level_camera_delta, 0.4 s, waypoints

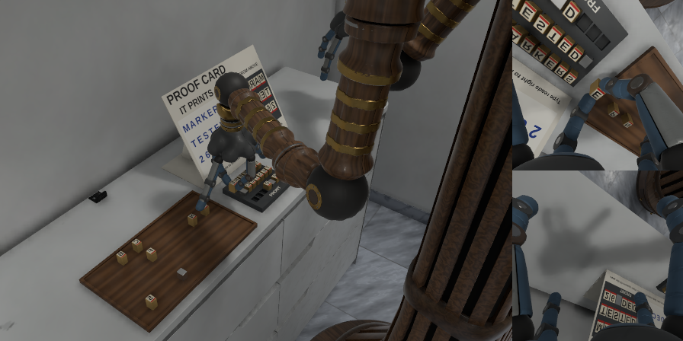R 296 705 1438, 0 100 0, -74 0 -67, 195, tips 0 -110 179, 109 0 179, 0 109 179, -109 0 179. L -55 849 1021, -1 100 0, 81 0 -59, 17, tips 0 18 179, 137 0 164, 0 -19 180, -136 0 166. Camera 1826, 0 62 78, 100 -1 0

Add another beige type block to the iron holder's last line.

R500500500500500500500 L574504530500500499485t500497498i500500500m500505499r495500496
